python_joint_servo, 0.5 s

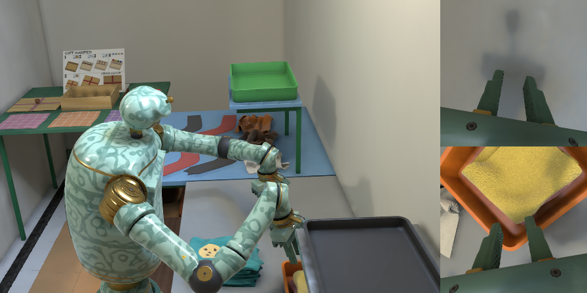R joints 67 34 -39 102 105 -139 126, 577 -231 125, 29 1 -96, -49 -86 -16, 30. L joints 80 24 -66 97 117 -135 51, 526 105 88, 6 2 -100, -89 -45 -6, 27. Torso joints 246. Base. Camera 424 -1491 1027, -4 92 -40, 100 2 -5
right.servo_j([1.162, 0.599, -0.688, 1.781, 1.830, -2.428, 2.202])
right.gripper.move(0.030)
left.servo_j([1.392, 0.416, -1.145, 1.686, 2.046, -2.350, 0.897])
left.gripper.move(0.027)
torso.move(0.246)
base.move(0.000, 0.000, 0.000)

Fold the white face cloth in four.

right.servo_j([1.169, 0.570, -0.706, 1.798, 1.857, -2.467, 1.910])
left.servo_j([1.410, 0.259, -1.146, 1.468, 1.955, -2.333, 0.823])
base.move(0.000, 0.000, -0.001)
